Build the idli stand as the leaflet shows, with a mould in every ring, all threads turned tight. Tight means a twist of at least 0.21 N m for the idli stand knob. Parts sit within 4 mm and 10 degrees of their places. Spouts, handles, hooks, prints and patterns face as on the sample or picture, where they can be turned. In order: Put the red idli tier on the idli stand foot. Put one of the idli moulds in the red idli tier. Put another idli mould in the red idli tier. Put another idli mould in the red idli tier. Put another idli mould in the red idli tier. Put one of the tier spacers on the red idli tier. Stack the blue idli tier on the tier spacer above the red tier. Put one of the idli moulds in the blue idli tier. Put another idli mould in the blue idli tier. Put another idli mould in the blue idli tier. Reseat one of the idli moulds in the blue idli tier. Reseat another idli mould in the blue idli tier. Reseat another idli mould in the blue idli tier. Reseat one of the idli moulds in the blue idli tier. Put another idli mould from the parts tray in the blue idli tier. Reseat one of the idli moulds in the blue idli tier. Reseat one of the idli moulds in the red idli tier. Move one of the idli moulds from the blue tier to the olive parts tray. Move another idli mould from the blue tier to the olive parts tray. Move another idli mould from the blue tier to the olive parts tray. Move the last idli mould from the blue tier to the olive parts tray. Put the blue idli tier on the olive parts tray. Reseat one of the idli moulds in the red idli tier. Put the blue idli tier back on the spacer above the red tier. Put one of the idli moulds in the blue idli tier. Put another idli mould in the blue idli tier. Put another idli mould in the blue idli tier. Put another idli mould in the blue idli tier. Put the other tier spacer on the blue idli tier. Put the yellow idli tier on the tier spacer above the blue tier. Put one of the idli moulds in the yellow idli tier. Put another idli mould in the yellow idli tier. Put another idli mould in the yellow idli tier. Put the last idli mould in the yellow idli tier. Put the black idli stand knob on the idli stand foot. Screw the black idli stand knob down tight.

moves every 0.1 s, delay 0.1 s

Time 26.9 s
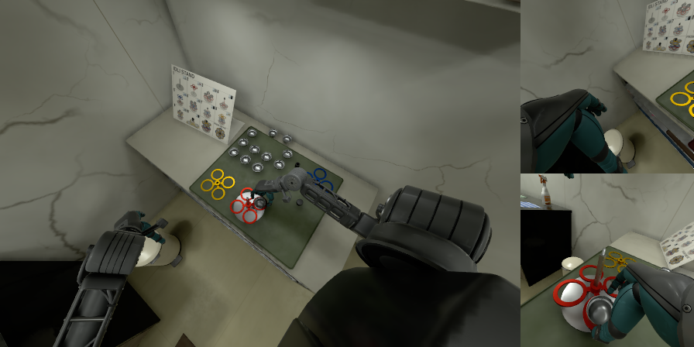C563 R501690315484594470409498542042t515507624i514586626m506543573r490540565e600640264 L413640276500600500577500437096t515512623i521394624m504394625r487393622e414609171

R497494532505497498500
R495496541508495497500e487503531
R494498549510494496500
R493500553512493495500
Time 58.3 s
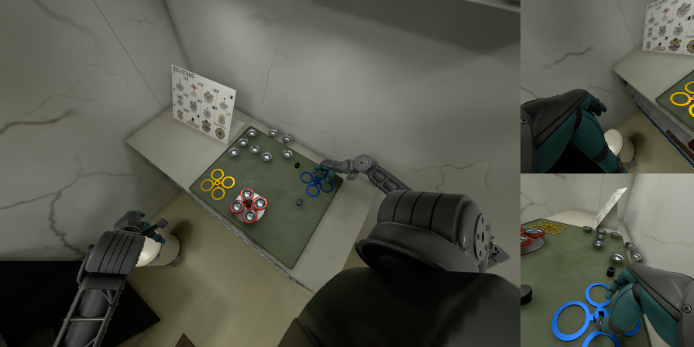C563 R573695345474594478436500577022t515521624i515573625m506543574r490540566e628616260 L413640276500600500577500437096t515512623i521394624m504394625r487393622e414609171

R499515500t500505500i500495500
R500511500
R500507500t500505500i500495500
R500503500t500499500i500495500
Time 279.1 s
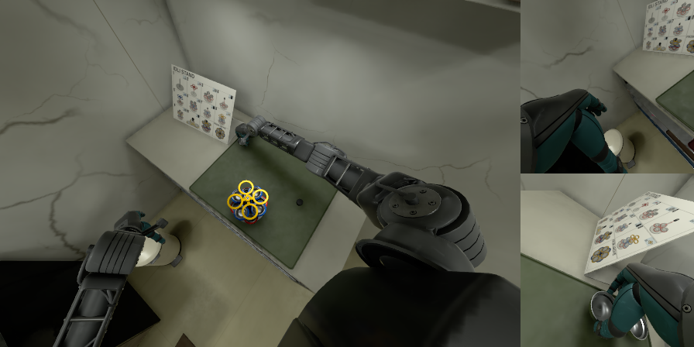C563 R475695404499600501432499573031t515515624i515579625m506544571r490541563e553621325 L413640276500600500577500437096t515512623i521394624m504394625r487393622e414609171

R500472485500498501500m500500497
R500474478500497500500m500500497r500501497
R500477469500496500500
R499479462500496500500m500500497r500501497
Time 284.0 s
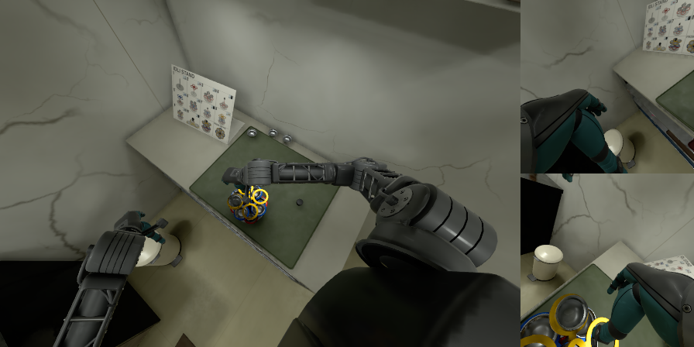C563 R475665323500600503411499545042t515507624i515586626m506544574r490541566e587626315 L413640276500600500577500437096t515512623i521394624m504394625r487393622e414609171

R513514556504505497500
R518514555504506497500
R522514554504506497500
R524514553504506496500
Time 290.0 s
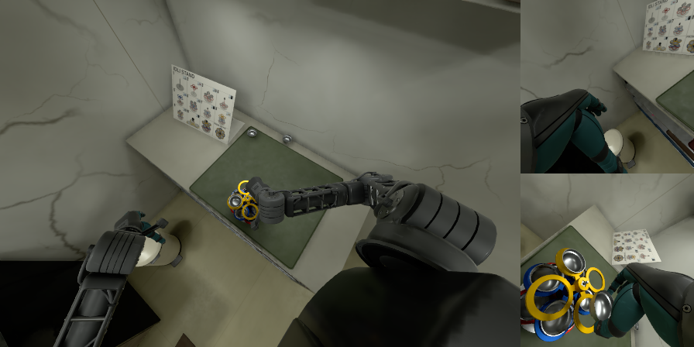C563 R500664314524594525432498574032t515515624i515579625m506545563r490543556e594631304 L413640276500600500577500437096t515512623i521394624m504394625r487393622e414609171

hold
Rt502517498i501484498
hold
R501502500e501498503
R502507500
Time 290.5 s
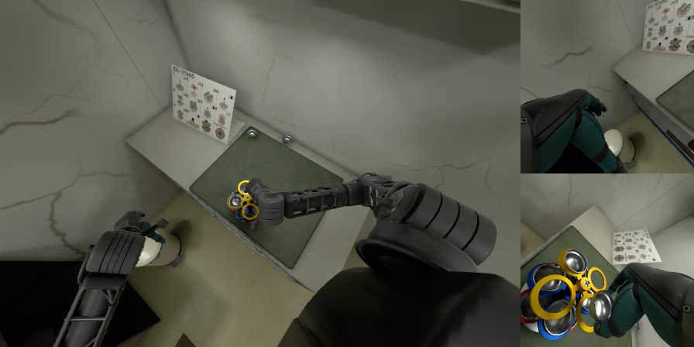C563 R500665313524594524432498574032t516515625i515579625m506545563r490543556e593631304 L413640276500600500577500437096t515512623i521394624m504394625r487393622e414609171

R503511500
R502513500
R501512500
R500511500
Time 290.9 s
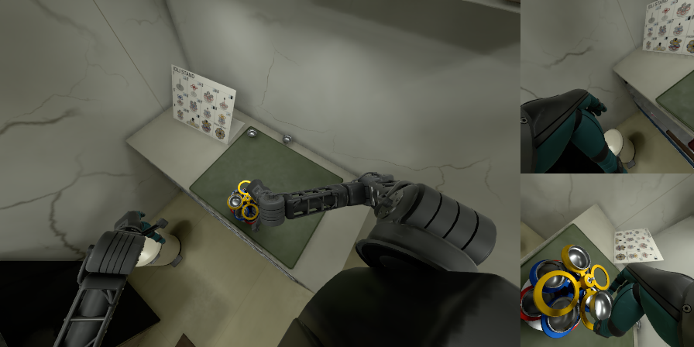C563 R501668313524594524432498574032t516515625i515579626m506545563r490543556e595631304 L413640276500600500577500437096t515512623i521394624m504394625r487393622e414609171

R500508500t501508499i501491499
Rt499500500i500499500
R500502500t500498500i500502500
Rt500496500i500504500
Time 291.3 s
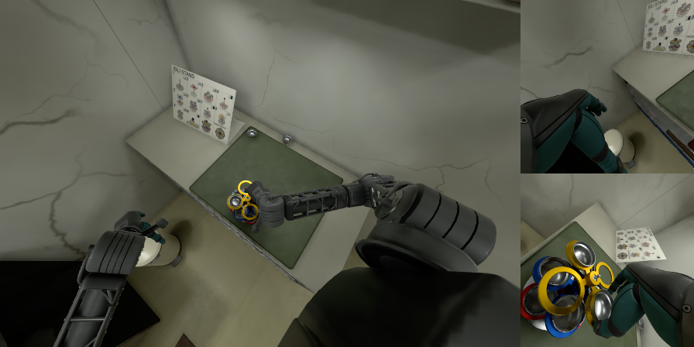C563 R501672313524594524432498574033t516514625i515580626m506545563r490543556e595631303 L413640276500600500577500437096t515512623i521394624m504394625r487393622e414609171

Rt500494500i500506500m500499503r500499502
Rt500494500m500500506r500499505
Rt500497500i500501500m500500506r500499506
Rm500500506r500499506
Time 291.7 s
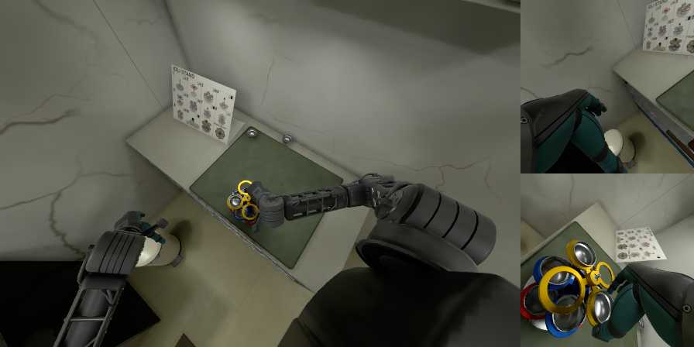C563 R501672313524594524432498574041t515509625i515586626m506544566r490542558e595631303 L413640276500600500577500437096t515512623i521394624m504394625r487393622e414609171

R500498500i500501500m500499505r500499505
R500493501i500501500m500499504
R501488503r500500502
R504489510
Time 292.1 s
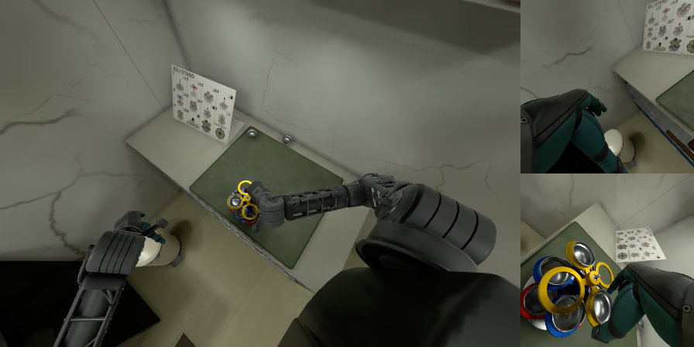C563 R501671313524594524432498574042t516508625i515586626m506543573r490540565e595631303 L413640276500600500577500437096t515512623i521394624m504394625r487393622e414609171

R507493519m500500501
R512500532500499500500
R516504541500498500500e522471520
R520509548500497500500e525465522
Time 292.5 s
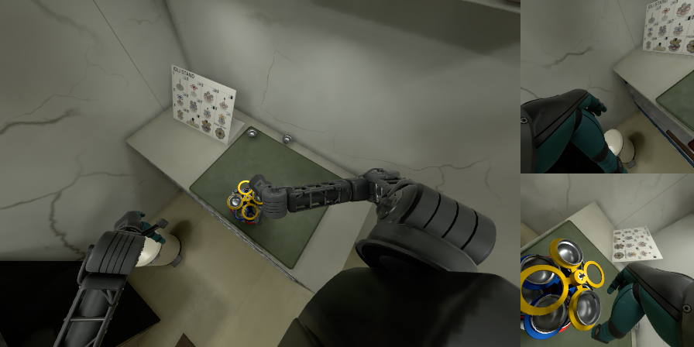C563 R503668320524594524432498573042t516508625i515586626m506543574r490541565e599627307 L413640276500600500577500437096t515512623i521394624m504394625r487393622e414609171

R520511550500497500500e523464520
R520513551500497500500
R520512551500497500500
R520513552500497500500
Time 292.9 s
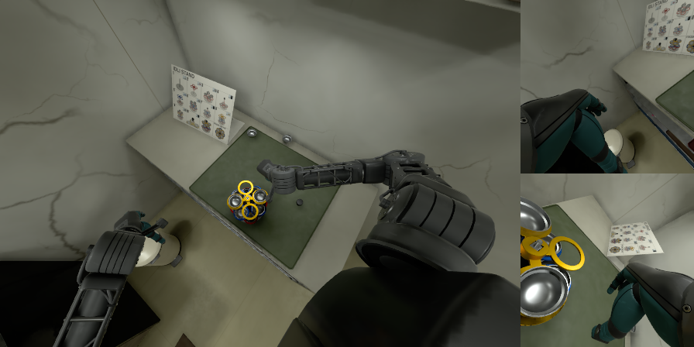C563 R511672340523594525429499571042t516508625i515586626m506543574r490541565e608613315 L413640276500600501577500437096t515512623i521394624m504394625r487393622e414609171

R520513551500497500500
R520513550500497500500
R520512551500497500500
R520513551500496500500
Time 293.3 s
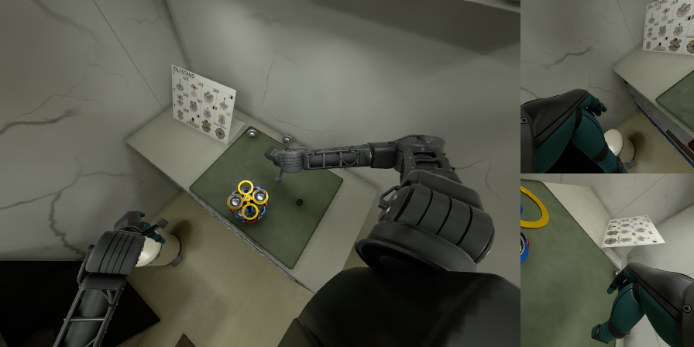C563 R519677361523594526426499567042t516508625i515586626m506543574r490541565e612602320 L413640276500600501577500437096t515512623i521394624m504394625r487393622e414609171

R520513551500496500500
R520513550500497500500
R520513551500497500500
R520513550500497500500
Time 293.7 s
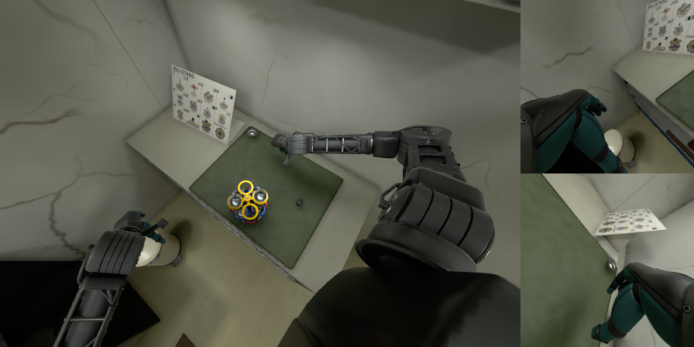C563 R527683381522594527423500564042t516508625i515586626m506543574r490541565e611597323 L413640276500600501577500437096t515512623i521394624m504394625r487393622e414609171

R520513550500497500500
R519514547500498500500
R517514543500498500500
R512514533
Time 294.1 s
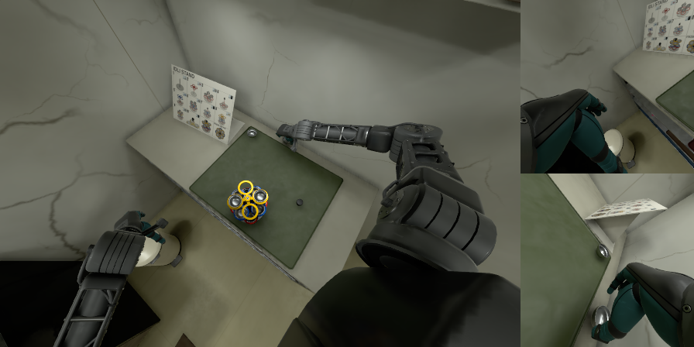C563 R535688401521594527420500561042t516508625i515586626m506543574r490541565e607599325 L413640276500600501577500437096t515512623i521394624m504394625r487393622e414609171

R508512523501499500500
R504508511
hold
hold
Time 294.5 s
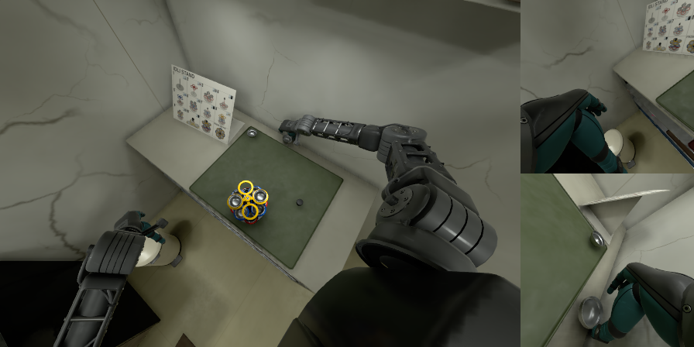C563 R538693412520594528420500559042t516508625i515586626m506543574r490541565e601602327 L413640276500600500577500437096t515512623i521394624m504394625r487393622e414609171

R500500500
hold
R500504499
R500511498501499501500
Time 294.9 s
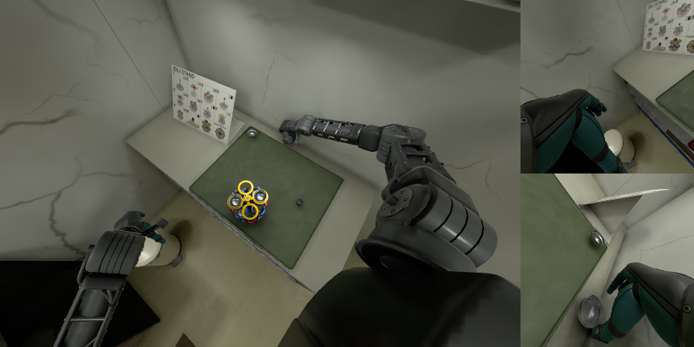C563 R538693412520594528420500559042t516508625i515586626m506543574r490541565e601602327 L413640276500600500577500437096t515512623i521394624m504394625r487393622e414609171

R501517498
R501518499
R500513500t499504500i500496500
R500508500
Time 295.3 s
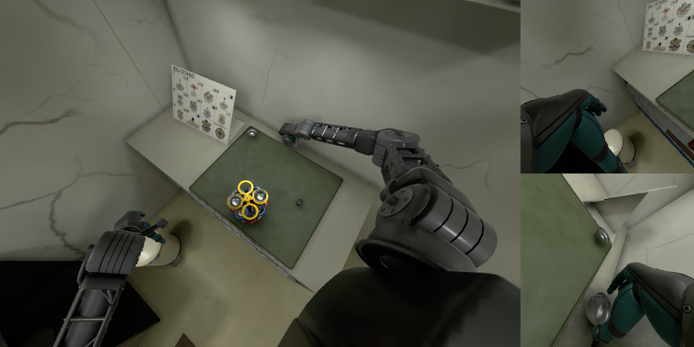C563 R539699411519594529419498559042t516508625i515586626m506543574r490541565e599606326 L413640276500600500577500437096t515512623i521394624m504394625r487393622e414609171

R500504500i500496500
Rt500503500i500495500
Rt500503500
Rt500503500i500495500
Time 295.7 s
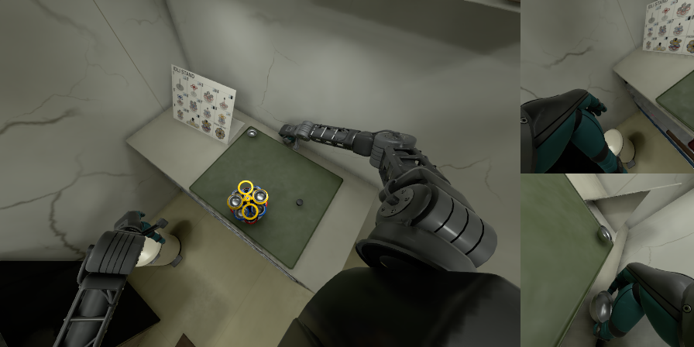C563 R539701411519594529419498559035t515512625i515580626m506543574r490541565e598607326 L413640276500600500577500437096t515512623i521394624m504394625r487393622e414609171

R500497500t501500500i500499500
R500490500t501506499i501493499m500500499
R499482499t501512498i501488498m500500497r500500497
R498476496500499500500t500516498i501485498
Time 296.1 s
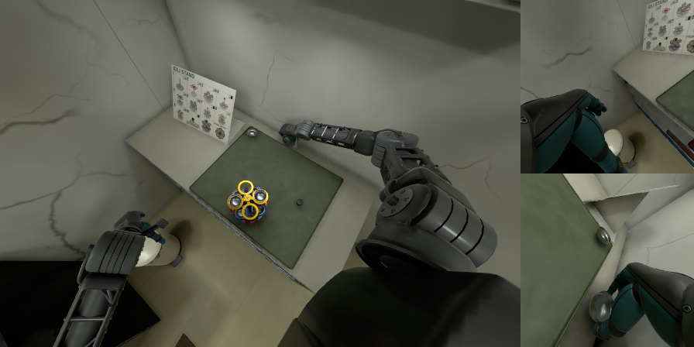C563 R539698411519594529419498559033t515513624i515578625m506543574r490541565e599606326 L413640276500600500577500437096t515512623i521394624m504394625r487393622e414609171

R495475491500498500500m500500497
R491475486500496500500t500517498i501483497m500500497r500500497
R487477479499494500500t501517498i502483497m500500497
R483479474500493500500m500500497r500500497
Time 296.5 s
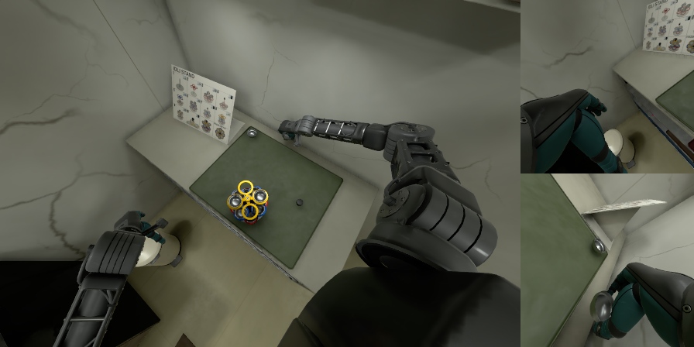C563 R536688407518594530417498556032t515514624i514577625m506543570r490541561e604600327 L413640276500600500577500437096t515512623i521394624m504394625r487393622e414609171

R480482467500492500500
R476484461500491500500m500500497r500501497
R474485457499489500500
R472487455499488500500m500500497r500501498
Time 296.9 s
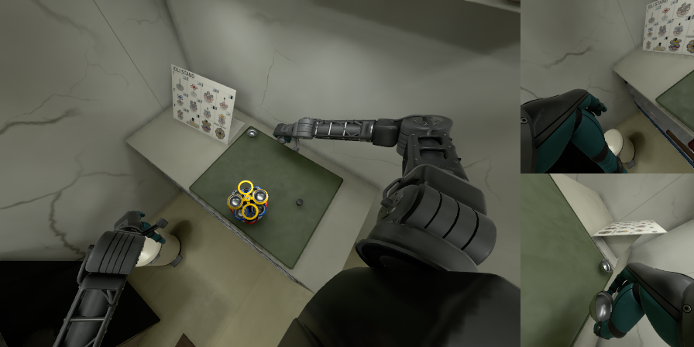C563 R527681393514594532411498545032t515514624i515577625m506543566r490541558e609592327 L413640276500600500577500437096t515512623i521394624m504394625r487393622e414609171

R471488453500487500500
R471488453500487501500m500501498r500501499
R472487453500487500500
R472487454499487500500
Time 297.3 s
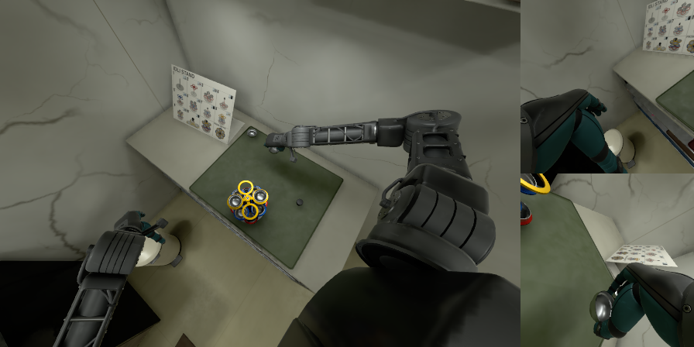C563 R516676375508594534404498529032t515514624i515577625m506544564r490542557e611588327 L413640276500600500577500437096t515512623i521394624m504394625r487393622e414609171

R471487453499486500500
R471488453499486500500
R471488453500487500500
R471488453500488500500
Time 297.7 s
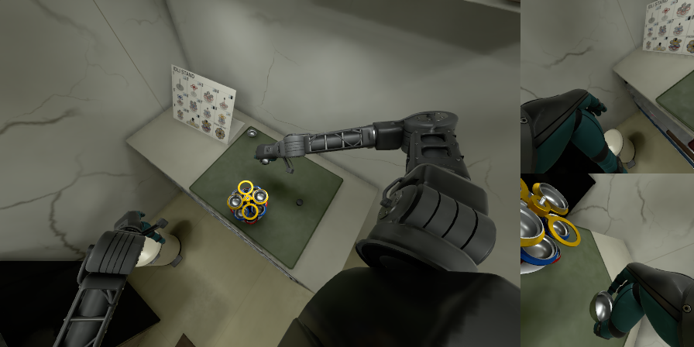C563 R504671356502594534401499510032t515514624i515577625m506544563r490543556e610589327 L413640276500600500577500437096t515512623i521394624m504394625r487393622e414609171

R471488453500488500500
R471488453499488500500
R472489455499489500500
R474492459500491500500
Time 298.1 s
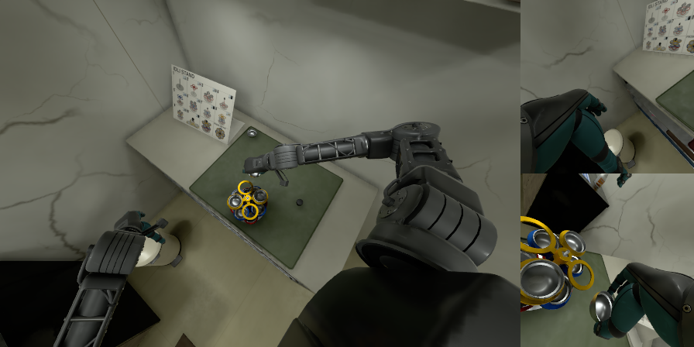C563 R492666337497594534400499494032t515514624i515577625m506544563r490543556e606598326 L413640276500600500577500437096t515512623i521394624m504394625r487393622e414609171

R479496466500493500500
R484500475500495501500
R491502485
R496501493
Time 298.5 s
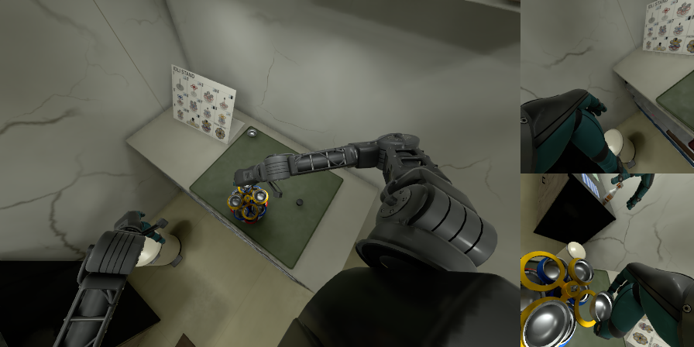C563 R484665324493594534401498485032t515514624i515577625m506544563r490543556e601607324 L413640276500600500577500437096t515512623i521394624m504394625r487393622e414609171

hold
hold
hold
R501509501
R502517501
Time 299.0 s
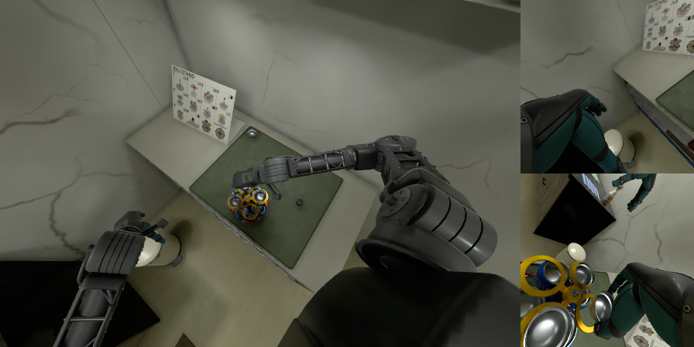C563 R484665323493594534401498485032t515514624i515577625m506544563r490543556e600609324 L413640276500600500577500437096t515512623i521394624m504394625r487393622e414609171

R501520500
R500515500t501513498i501487498
R500509501t500504500i500496500
Rt500499500i500501500
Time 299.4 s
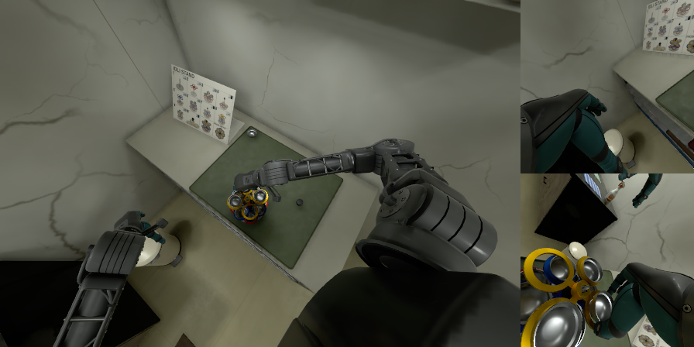C563 R484671323493594534401498485032t515514624i515577625m506544563r490543556e600611322 L413640276500600500577500437096t515512623i521394624m504394625r487393622e414609171

Rt500497500i500503500
Rt500495500i500505500
Rt500495500i500506500m500499505r500498504
Rt500497500m500499507r500499505
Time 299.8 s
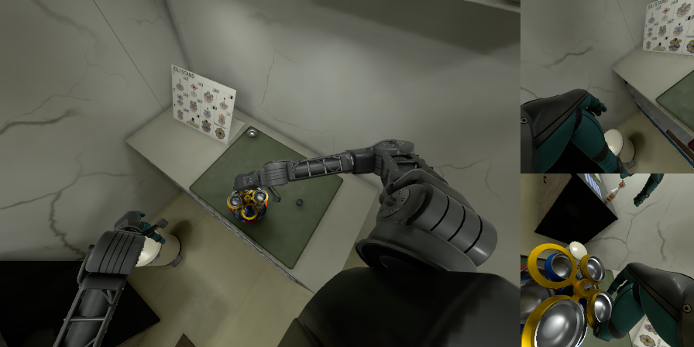C563 R484672324493594534401498485037t515510624i515581625m506544563r490543556e600611322 L413640276500600500577500437096t515512623i521394624m504394625r487393622e414609171

Rt501500500i500502500m500499507r500499505
Rm500500506r500499505
R500497500t500499500i500501500r500499505
R500491501t500499500m500501503
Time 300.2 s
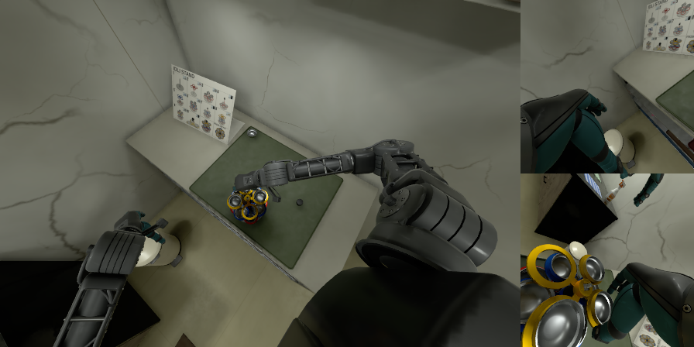C563 R484672324493594534401498485041t515508624i515585625m506543571r490541562e600611322 L413640276500600500577500437096t515512623i521394624m504394625r487393622e414609171

R500487507499501500500
R500490517499503501500m500500501
R501496528497508502500
R502502536495513504500e502493503
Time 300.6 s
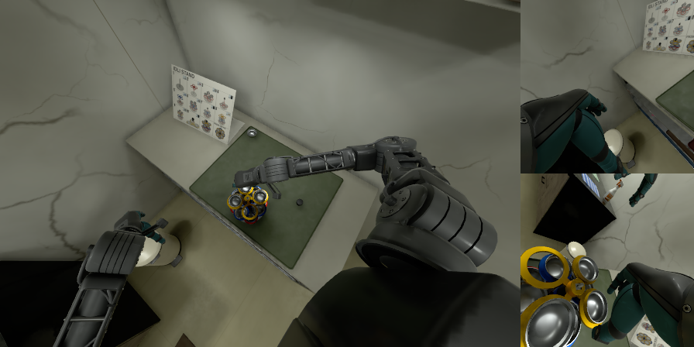C563 R484668326493594533401497487042t515507624i515586625m506544574r490540566e600609324 L413640276500600500577500437096t515512623i521394624m504394625r487393622e414609171

R502505540494516505500
R502507540494517505500
R501508537494517505500
R502508535494517505500
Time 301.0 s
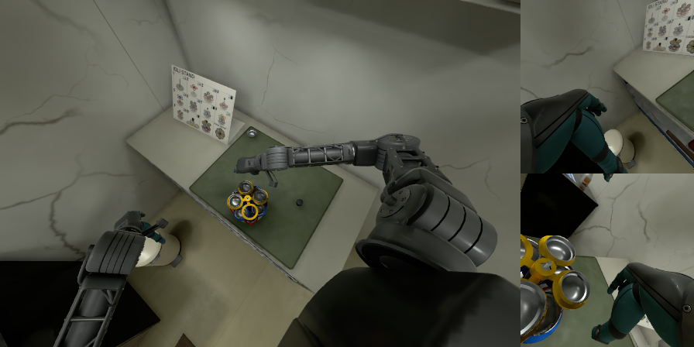C563 R485670341494596527401491507042t515507624i515586625m506543574r490540566e601608324 L413640276500600501577500437096t515512623i521394624m504394625r487393622e414610171

R502507534494517506500
R502508533494518506500
R502508531494518505500
R502507530494518505500
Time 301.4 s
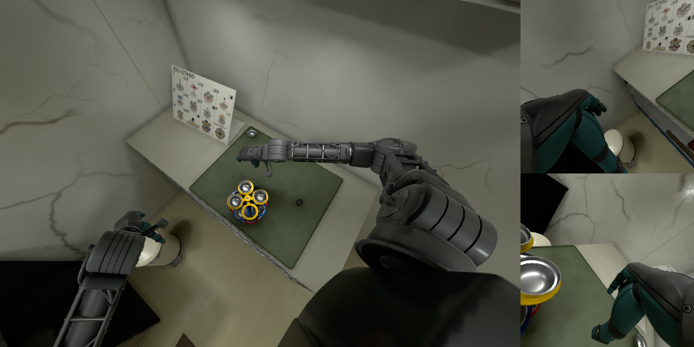C563 R486673355492598520406486532042t515507624i515586625m506543574r490540566e600612322 L413641276500600500577500437096t515512623i521394624m504394625r487393622e414609171

R502507531495517505500
R502507531495517505500
R501507530494517506500
R501506530494518506500
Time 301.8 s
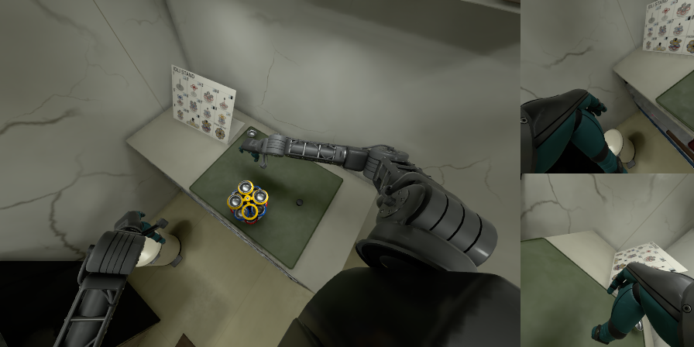C563 R486676367489598514418483554042t515507624i515586625m506543574r490540566e596617319 L413640276500600500577500437096t515512623i521394624m504394625r487393622e414609171

R502507530494518505500
R502507529494517505500
R502507530494517505500
R502508530494517505500
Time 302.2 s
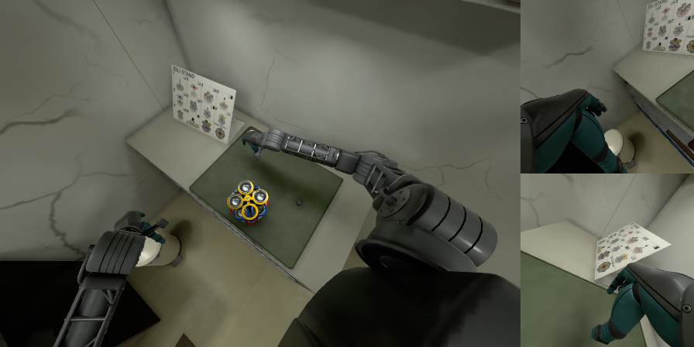C563 R486679379484598508435483574042t515507624i515586625m506543574r490540566e591623317 L413640276500600500577500437096t515512623i521394624m504394625r487393622e414609171

R502507530494518505500
R502508530494518505500
R502507531495518505500
R502508532495517505500
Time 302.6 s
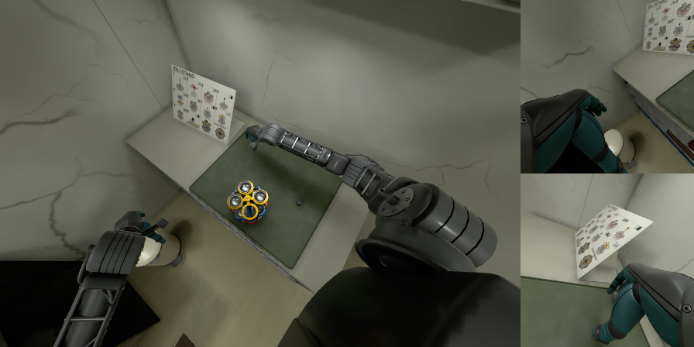C563 R487682391479598504456487589042t515507624i515586625m506543574r490540566e582627316 L413640276500600500577500437096t515512623i521394624m504394625r487393622e414609171

R502508534494517506500
R502509535494517506500
R502510536494518505500
R502512537494518505500
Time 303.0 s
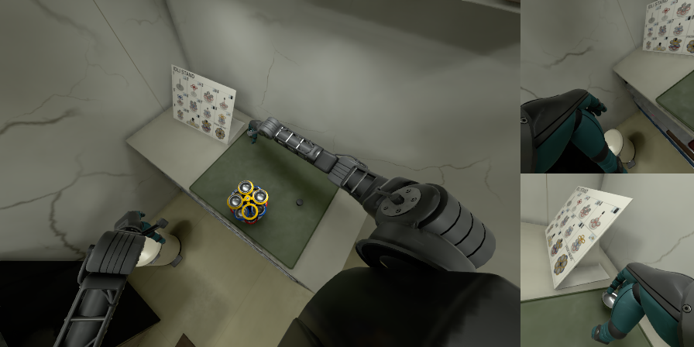C563 R488685404472596502479492598042t515507624i515586625m506543574r490540566e571628317 L413640276500600500577500437096t515512623i521394624m504394625r487393622e414609171

R502512535495515504500
R502512529497512503500
R501510518498508502500
R500507507
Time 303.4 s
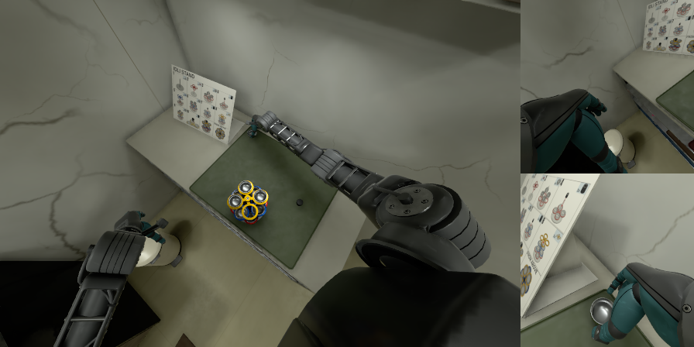C563 R488690418466594501501499600042t515507624i515586625m506543574r490540566e557625321 L413640276500600501577500437096t515512623i521394624m504394625r487393622e414609171

hold
R501500500
hold
R500501500
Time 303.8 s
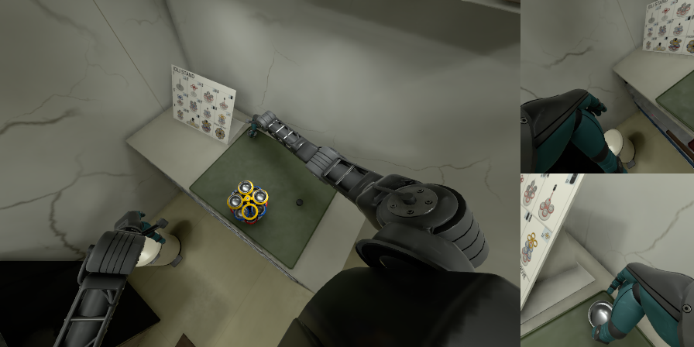C563 R488692420466594501504500600042t515507624i515586625m506543574r490540566e554623322 L413640276500600500577500437096t515512623i521394624m504394625r487393622e414609171

R501506500501500500500
R501511501502500500500
R501515500
R500514500t500505500i500495500
